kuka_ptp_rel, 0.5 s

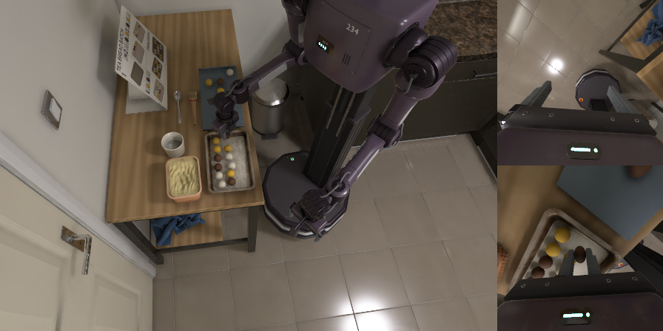R joints -18 -2 8 99 -4 -81 81, 349 -267 857, 0 0 -100, -100 -8 0, 22. L joints -5 -1 6 96 -18 -92 12, 423 240 911, 0 0 -100, 0 -100 0, 110. Torso joints 931. Base. Camera 824 379 2014, -33 -36 -87, -74 68 1

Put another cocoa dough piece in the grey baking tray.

R: PTP_REL {A1 1.46, A2 1.53, A3 -0.55, A4 -6.40, A5 -3.21, A6 4.83, A7 4.00}
R: GRIP(20.2)
L: PTP_REL {A1 0.04, A2 0.01, A3 0.01, A4 -0.09, A5 0.00, A6 0.04, A7 -0.01}
